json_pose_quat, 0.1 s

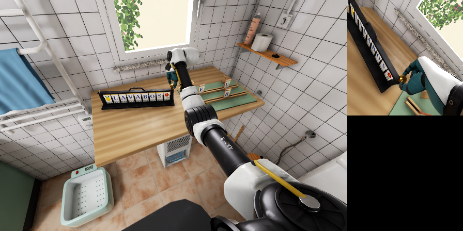R 699 -351 128, 0 0 -100, 99 16 0, 11, tips 14 28 125, 16 63 126, 7 45 69, -10 41 62, -22 41 56. Base. Camera 91 -42 570, 62 -33 -72, -45 -89 2
{"arm": {"position": [0.699, -0.351, 0.128], "rotation": [0.001, 0.649, 0.761, 0.000], "gripper": 0.011, "thumb": [0.014, 0.028, 0.125], "index": [0.016, 0.063, 0.126], "middle": [0.007, 0.045, 0.069], "ring": [-0.010, 0.041, 0.062], "little": [-0.022, 0.041, 0.056]}, "base": [0.000, 0.000, 0.000]}

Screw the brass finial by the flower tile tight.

{"arm": {"gripper": 0.012, "thumb": [0.016, 0.025, 0.125], "index": [0.014, 0.067, 0.126], "little": [-0.021, 0.041, 0.055]}}
